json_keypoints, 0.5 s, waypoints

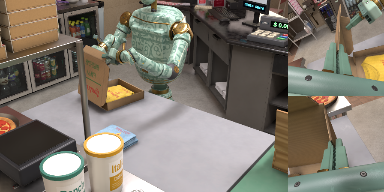R 542 -116 1085, 92 -8 -39, -9 -100 -1, 2. L 573 107 1172, 6 -98 -21, -79 9 -61, 2. Base. Camera 1730 1556 1810, -64 -64 -43, -70 71 -1
{"right": {"points": [431.6, -106.8, 1131.3, 542.9, -105.0, 1085.0, 541.0, -127.1, 1084.9]}, "left": {"points": [566.0, 223.6, 1197.6, 564.4, 107.6, 1165.2, 582.0, 105.7, 1178.8]}, "base": [0.0, 0.0, 0.000]}

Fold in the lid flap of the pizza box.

{"right": {"points": [432.0, -107.4, 1132.2, 542.9, -106.5, 1085.4, 541.1, -126.5, 1085.0]}, "left": {"points": [551.4, 224.7, 1181.4, 559.9, 107.6, 1154.2, 571.5, 106.1, 1173.7]}}
